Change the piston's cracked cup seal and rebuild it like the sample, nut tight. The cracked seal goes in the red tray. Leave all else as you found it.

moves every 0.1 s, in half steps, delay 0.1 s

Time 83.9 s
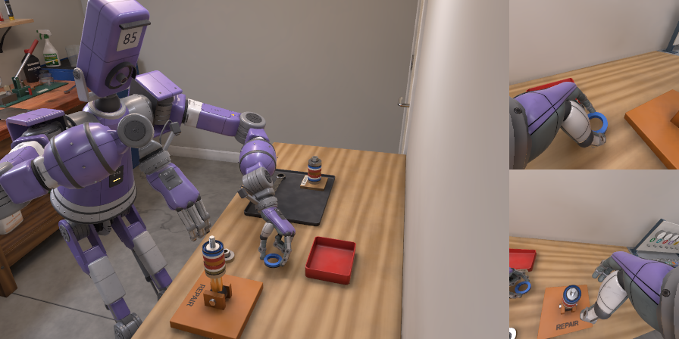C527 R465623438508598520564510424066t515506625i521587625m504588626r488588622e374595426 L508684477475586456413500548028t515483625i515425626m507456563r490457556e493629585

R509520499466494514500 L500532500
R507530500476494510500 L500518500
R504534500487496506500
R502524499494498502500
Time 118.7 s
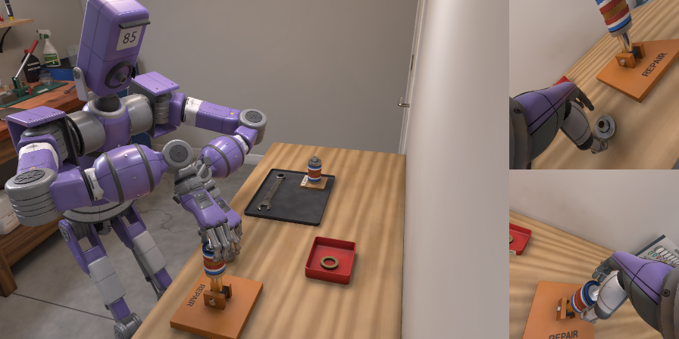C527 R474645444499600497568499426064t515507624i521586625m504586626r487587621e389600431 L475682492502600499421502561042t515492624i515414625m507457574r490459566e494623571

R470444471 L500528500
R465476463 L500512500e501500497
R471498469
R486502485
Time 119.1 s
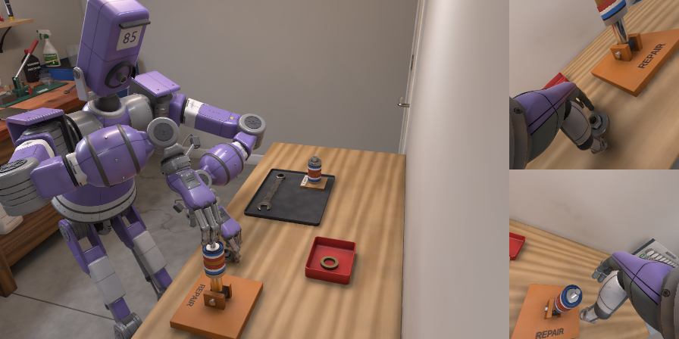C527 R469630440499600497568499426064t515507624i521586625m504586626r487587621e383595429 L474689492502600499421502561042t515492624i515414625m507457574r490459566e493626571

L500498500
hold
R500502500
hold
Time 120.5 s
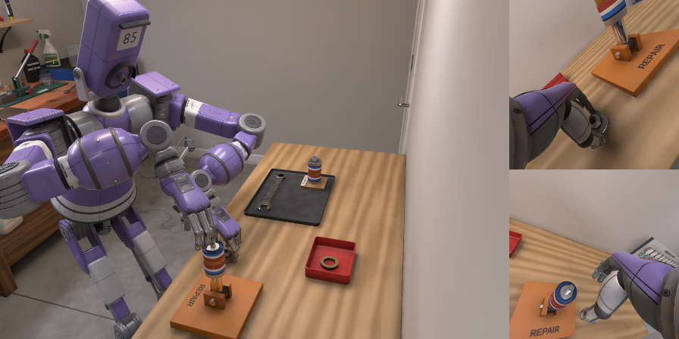C527 R466631437498600497568499426064t515507624i521586625m504586626r487587621e381595428 L474689492502600499421502561029t515485624i515425626m507457574r490459566e493626570

R490498492500504500500 L500488500i501512498m500500497r500500497
R473496479500510500500 L500468500t501484498i501514498m500500497r500500497
R452492464500516500500 L500444493m500500497
R433490450500522500500 L498424482500502500500m500500497r500499497
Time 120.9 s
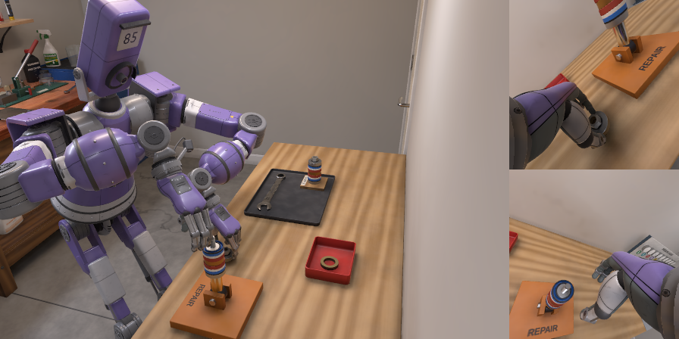C527 R464630435498600497565499424064t515507624i521586625m504586626r487587621e378595427 L474686492502600499421502561027t515484624i515426625m507457570r490459561e494624570

R419488440501526497500 L498408471500504500500e507448477
R413488434501528497500 L498398463500504500500i502515497m500500497r500499497e506440468
R413488434500528500500 L499396461500504500500e502442466
R413490434500528500500 L499396461501504502500e499444465
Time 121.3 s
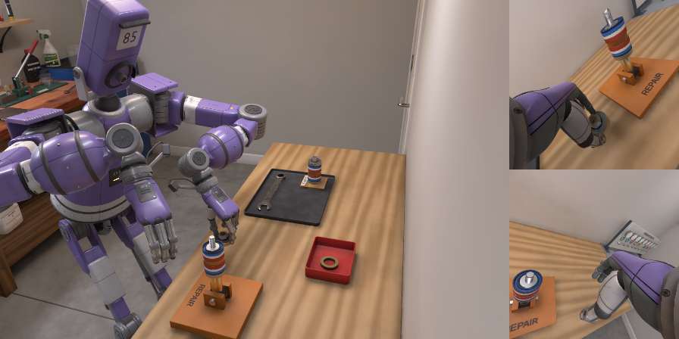C527 R448628422500600497550498413064t515507624i521586625m504586626r487587621e363595425 L474668486502600498422502563027t515483624i515426626m507457566r490458558e495615566

R413486434500530500500 L500394460500504500500m500499498r500499498e495442465
R415488436502530499500 L498396459500506500500e491446463
R416486435502528499500 L498400452500506500500e488444463
R418490438500526500500 L497414438500506500500
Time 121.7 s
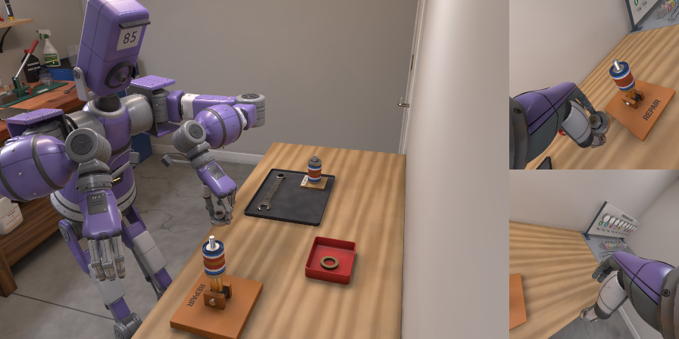C527 R431625409500600498532498405064t515507624i521586625m504586626r487587621e348596426 L474648478501600499424502565027t515483624i515426626m507456564r490457556e494602559

R432490448499522498500 L497436419499508498500
R452496464500516500500 L497470405500512500500
R472496478500510500500 L498488402500512500500
L499494408499510498500
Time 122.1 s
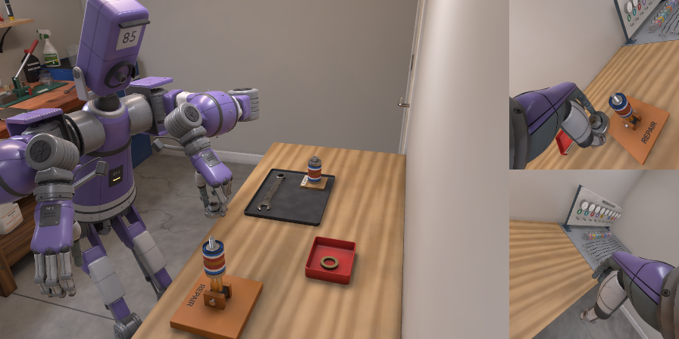C527 R414623397501600499514499401064t515507624i521586625m504586626r487587621e338597428 L473631461501600499429501570028t515483624i515426626m507456563r490457555e489595546

L498498430497508499500
L500500451497506499500
L501500471
R500500500 L500500488
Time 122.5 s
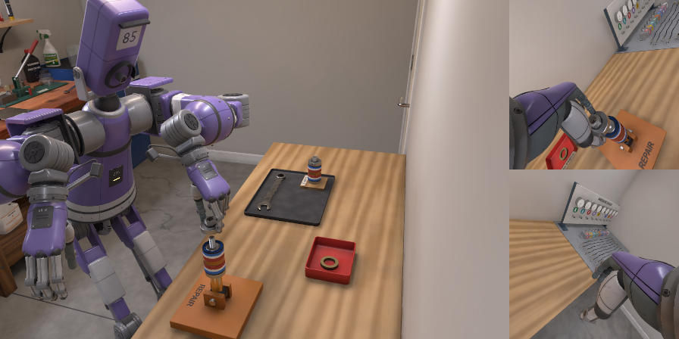C527 R413623395501600499512499401064t515507624i521586625m504586626r487587621e337597428 L473631446501600499433501574028t515483624i515426626m507456563r490457555e483595534

hold
hold
hold
hold
L502502499498500501500
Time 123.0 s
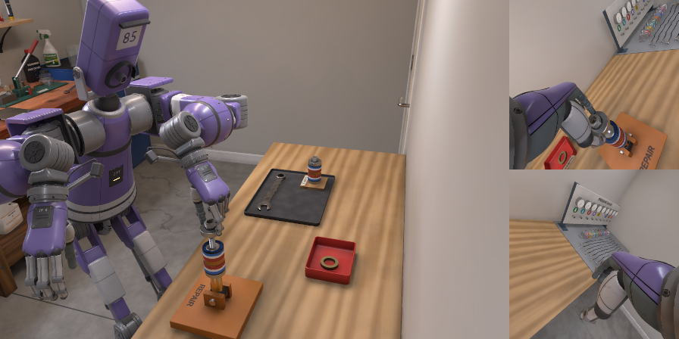C527 R413623395501600498512498401064t515507624i521586625m504586626r487587621e337597428 L473631443501600499434502575028t515483624i515426626m507456563r490457555e482595533

L503504501498500504500e505496508
L503506501e505500508
L503508501e503506505
L500510500e502504503
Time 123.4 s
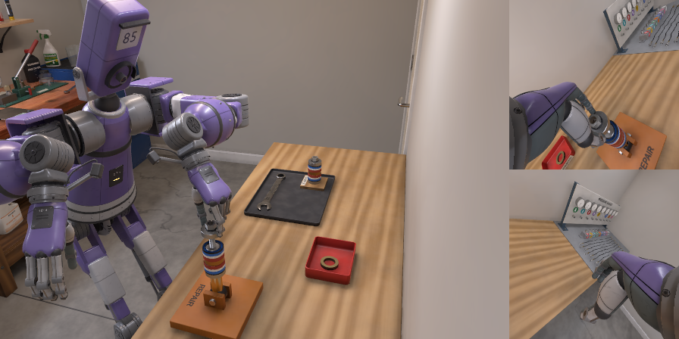C527 R413623395501600499512498401064t515507624i521586625m504586626r487587621e337597428 L473632443499600497434502575028t515483624i515426626m507456563r490457555e483595534

L500508500e502502503
L500508500
L500506500
L498506501
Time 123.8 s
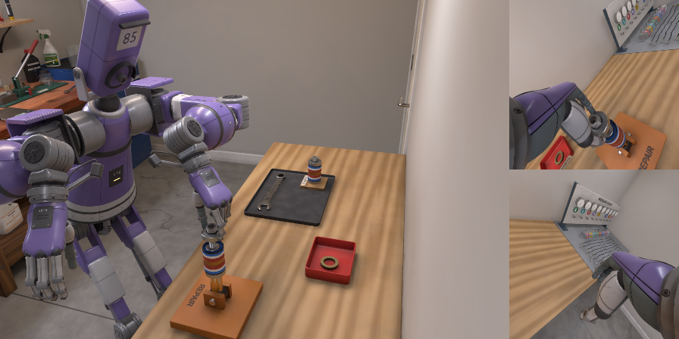C527 R413623395501600499512498401064t515507624i521586625m504586626r487587621e337597428 L474634443499600497434502575028t515483624i515426626m507456563r490457555e483596534

L498506501
L500506500
L500508500
L502510499
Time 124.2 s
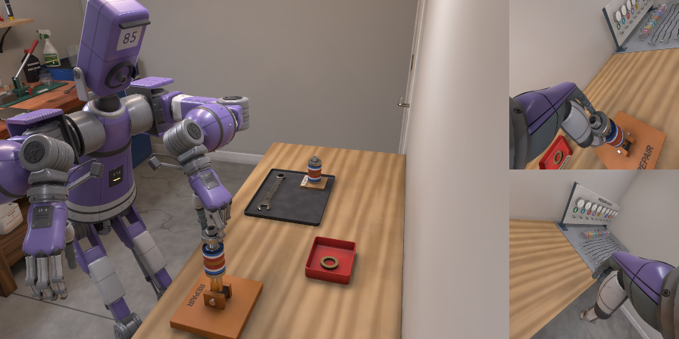C527 R413623395501600498512498401064t515507624i521586625m504586626r487587621e337597428 L473635443499600497434502575028t515483624i515426625m507456563r490457555e483597534

L502510499
L502508499
L500510500
L500508500
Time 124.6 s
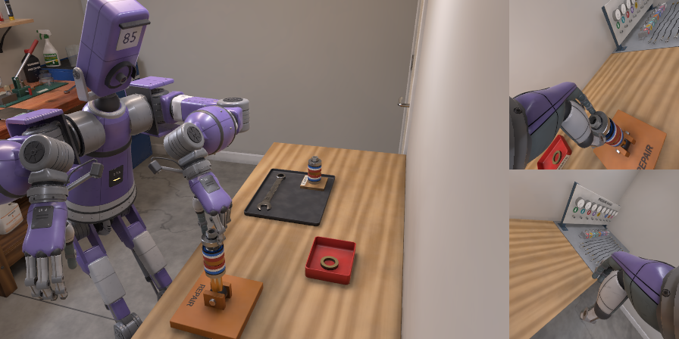C527 R413623395501600498512498401064t515507624i521586625m504586626r487587621e337597428 L473637443500600498434502575028t515484625i515426625m507456563r490457555e483599534

L502508499
L502506499
L500506500
L500504500
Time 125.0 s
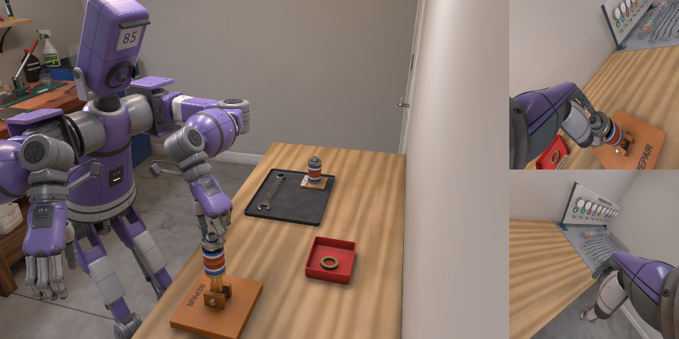C527 R413623395501600498512498401064t515507624i521586625m504586626r487587621e337597428 L473639443499600498434501575028t515484625i515427625m507456563r490457555e483600534

L500504500
L500504500
L500504500
L500504500
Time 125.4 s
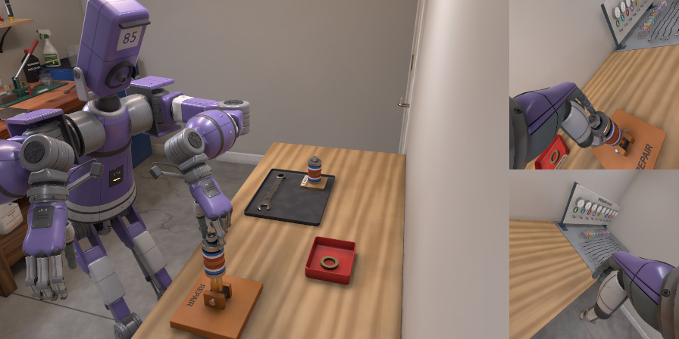C527 R413623395501600498512498401064t515507624i521586625m504586626r487587621e337597428 L473641443499600497434502575028t515484625i515426625m507456563r490457555e483600534

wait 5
Lt501492499i501507499
Lt500501500i500501500
Li500499500
Lt500501500i500499500
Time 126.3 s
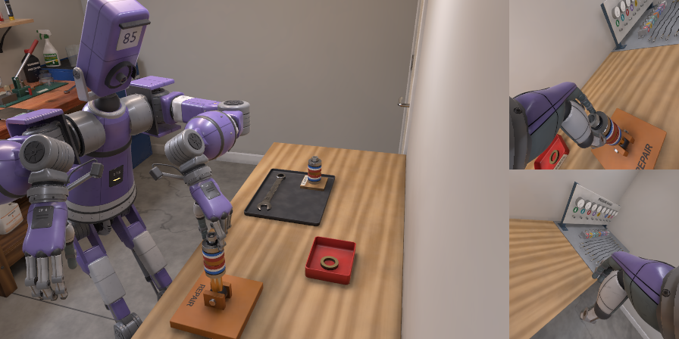C527 R413623395501600499512498401064t515507624i521586625m504586626r487587621e337597428 L473641443500600497434502575031t515486625i515425626m507456563r490457555e483601534

Lt500501500i500498500
Lt500502500i500497500
Lt500507500i500491500m500501504r500501504
Lt500512500i500487500m500500506r500501505
Lt500512500i500486500m500500506r500501505
Lt500507500m500500506r500501505
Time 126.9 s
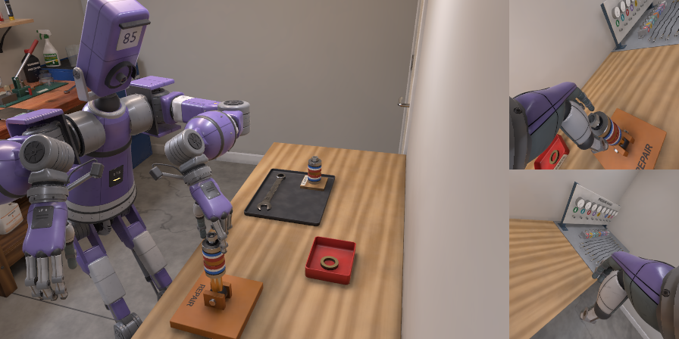C527 R413623395501600499512498401064t515507624i521586625m504586626r487587621e337597428 L473641443500600497434502575046t515495625i515413626m507456568r490458559e483601534

Lm500500505r500501505
Lr500501504
L499492503
L494478506501500497500
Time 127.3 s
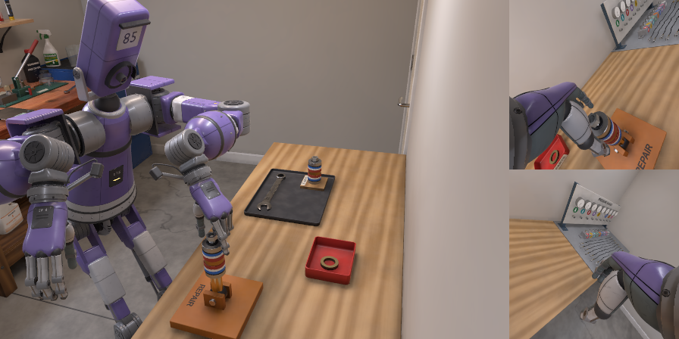C527 R413623395501600499512498401064t515507624i521586625m504586626r487587621e337597428 L473641443499600498434501575054t515500625i515407626m507456574r490460565e483601534

L487476513502500496500
L476486522
L471498525
L464500522
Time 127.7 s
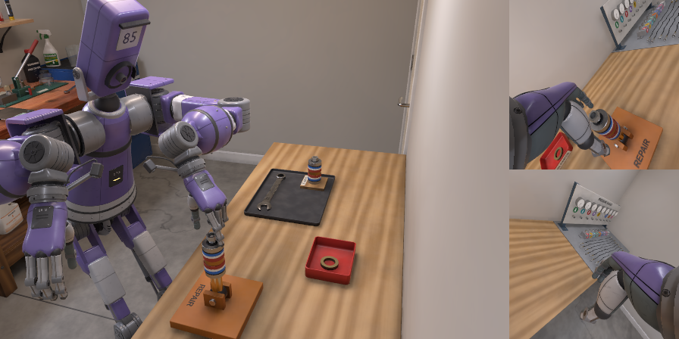C527 R413623395501600499512498401064t515507624i521586625m504586626r487587621e337597428 L470637447501600498434502575054t515500625i515407626m507456574r490460566e484598535

L466500514
L472502508i500502500e497494495
L480502513i500506501e500494500
L485500521i499507501e504496507
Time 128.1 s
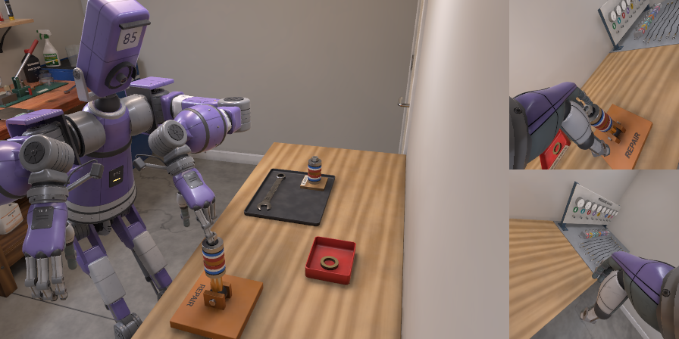C527 R413623395501600499512499401064t515507624i521586625m504586626r487587621e337597428 L463638449501600498434502575057t515500625i516401624m507456574r490460566e484598535

L494498528i499510501e509496514
L504500528i497510501
L517502523i497506500
L525500513i497501500
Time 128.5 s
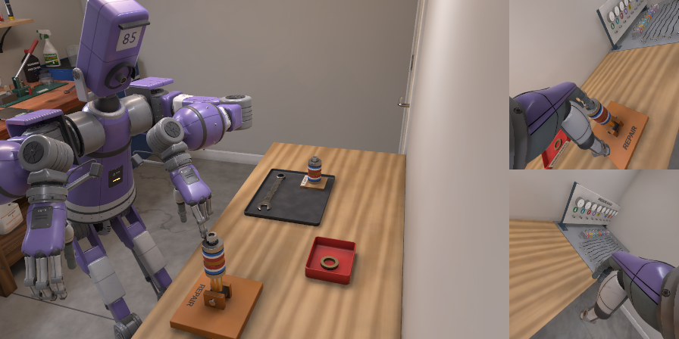C527 R413623395501600499512498401064t515507624i521586625m504586626r487587621e337597428 L462637454501600498434502575051t515500625i516411626m507456574r490460566e485598537

L524500501i499498500
L524500492i500496500
L522500486500498500500i500492499
L516502480i500489499
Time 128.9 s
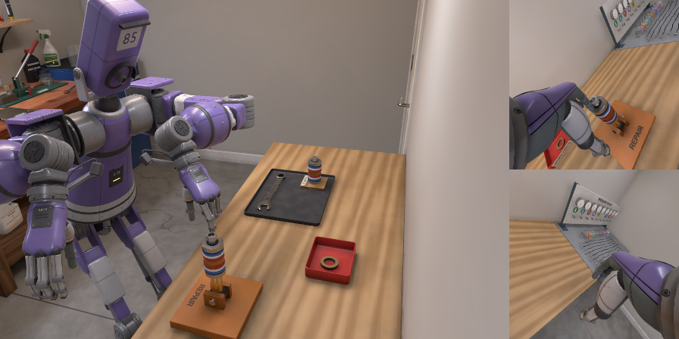C527 R413623395501600498512498401064t515507624i521586625m504586626r487587621e337597428 L467637455501600499433502575049t515500625i514416626m507456574r490460566e487598540

L504502476i501488499
L491500475i502491499
L483500480
L477500486i503500500
